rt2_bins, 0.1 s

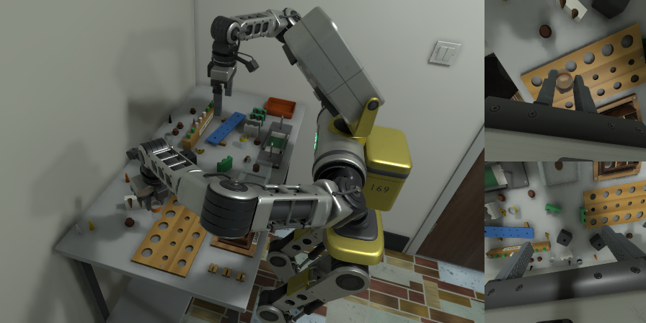R 396 -79 313, 0 0 -100, 0 100 0, 110. L 512 197 126, 17 -13 -98, -65 -76 -1, 27. Base. Camera 179 792 833, 13 -76 -64, -97 -22 6

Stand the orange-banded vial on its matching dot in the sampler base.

0 128 128 128 128 128 128 0 109 121 128 130 128 124 200 128 128 128
